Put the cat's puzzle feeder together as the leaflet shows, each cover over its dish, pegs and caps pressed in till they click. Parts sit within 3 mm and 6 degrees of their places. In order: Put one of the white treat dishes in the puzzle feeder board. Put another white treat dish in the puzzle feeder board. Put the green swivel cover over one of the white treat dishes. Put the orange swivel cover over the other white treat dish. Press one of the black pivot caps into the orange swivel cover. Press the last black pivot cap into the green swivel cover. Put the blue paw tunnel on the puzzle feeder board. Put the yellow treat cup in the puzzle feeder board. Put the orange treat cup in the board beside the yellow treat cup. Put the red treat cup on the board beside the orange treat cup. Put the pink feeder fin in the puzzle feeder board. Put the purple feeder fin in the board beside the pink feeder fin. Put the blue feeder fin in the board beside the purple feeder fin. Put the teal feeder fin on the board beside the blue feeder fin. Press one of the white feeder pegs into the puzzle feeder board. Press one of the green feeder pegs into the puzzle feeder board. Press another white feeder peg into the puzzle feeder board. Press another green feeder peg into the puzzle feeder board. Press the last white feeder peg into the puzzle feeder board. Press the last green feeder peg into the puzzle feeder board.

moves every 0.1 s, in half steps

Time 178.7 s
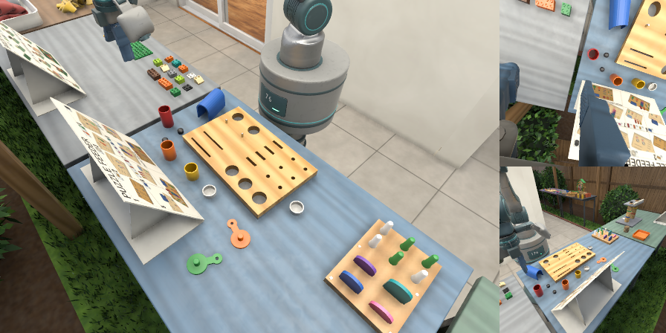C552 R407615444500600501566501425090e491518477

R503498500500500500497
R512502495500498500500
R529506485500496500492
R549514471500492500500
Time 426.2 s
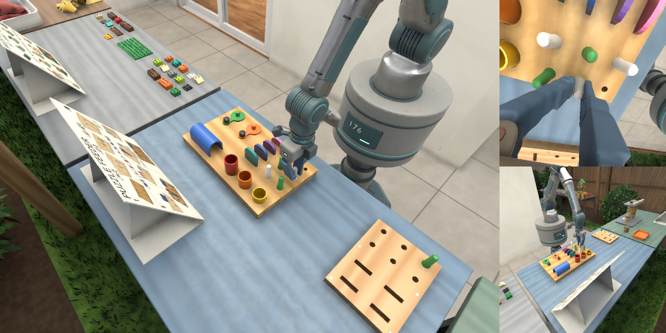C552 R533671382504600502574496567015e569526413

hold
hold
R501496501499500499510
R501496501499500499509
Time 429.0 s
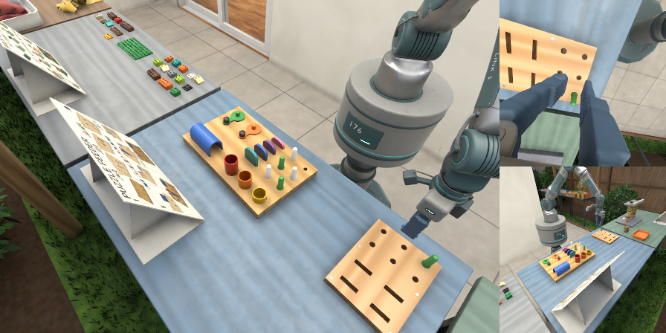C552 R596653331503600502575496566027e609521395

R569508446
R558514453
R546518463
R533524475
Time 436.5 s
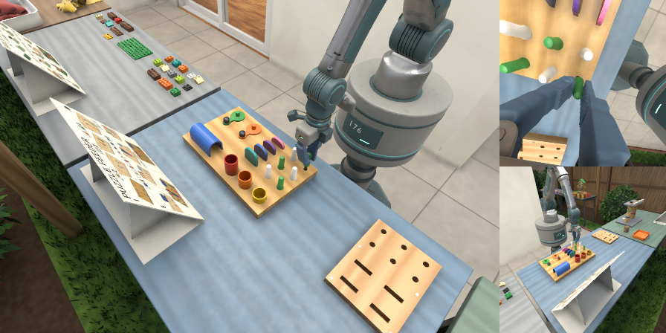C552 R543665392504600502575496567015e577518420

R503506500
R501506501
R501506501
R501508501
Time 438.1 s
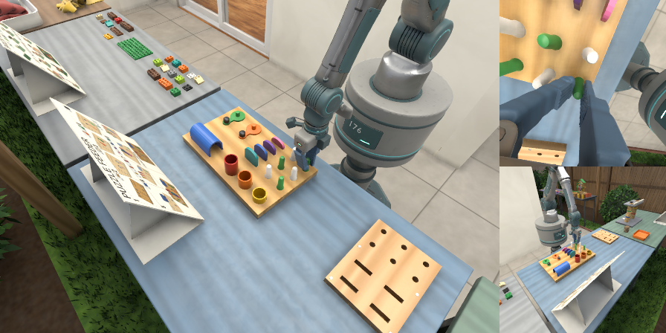C552 R543671391505600502574495567015e573521417

R503494503500500500510
R503494503500500500508
hold
hold
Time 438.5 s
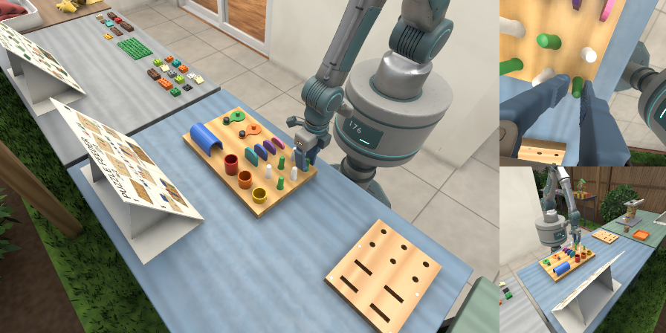C552 R543670391505600502574495567023e574521417

hold
R501496501
R501488501
R501476501
R501464501
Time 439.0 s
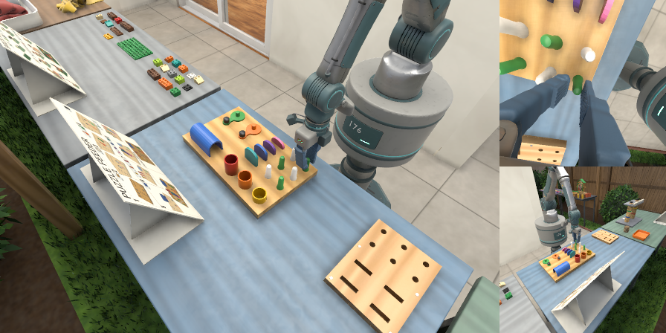C552 R543667391505600502574495567023e575519419

R501456501
R497448503500500500514
R487440505
R479432508500500500522
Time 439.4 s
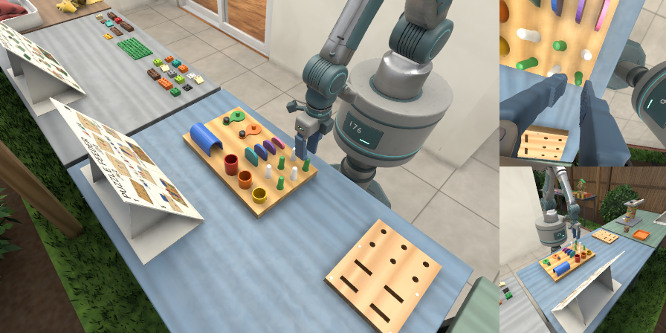C552 R541655392504600502574495567037e581514424

R472424510
R469424510
R471432508
R475444507
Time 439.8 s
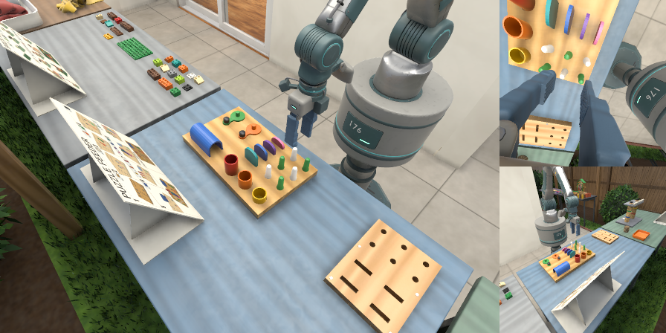C552 R535640394505600502574495567045e587509431

R479454508500500500500
R483464506
R489472503
R494482503
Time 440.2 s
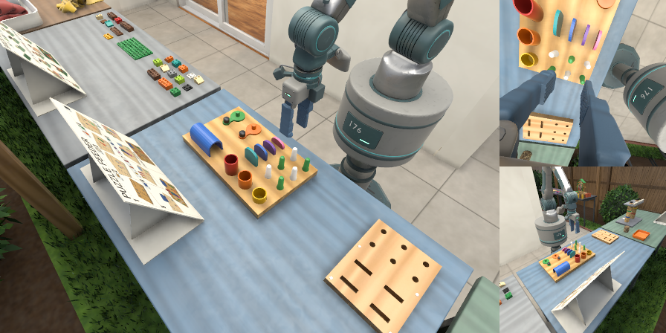C552 R531634395505600502574495567045e589508434

hold
hold
hold
hold
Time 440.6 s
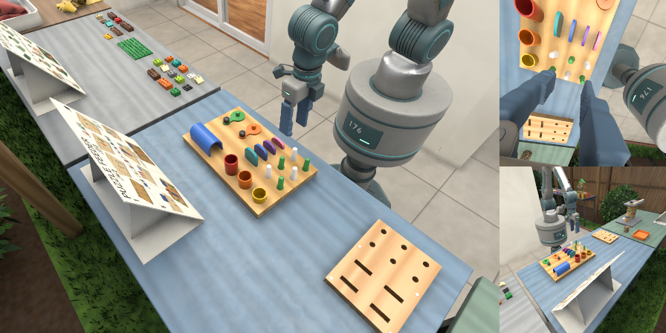C552 R531633395505600502574495567045e589508435

hold
hold
hold
hold
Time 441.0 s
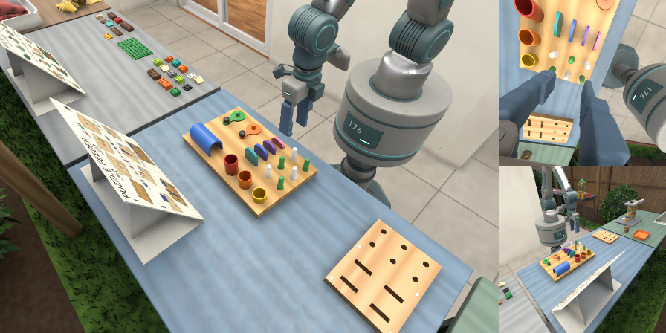C552 R531633395505600502574495567045e589508435

done
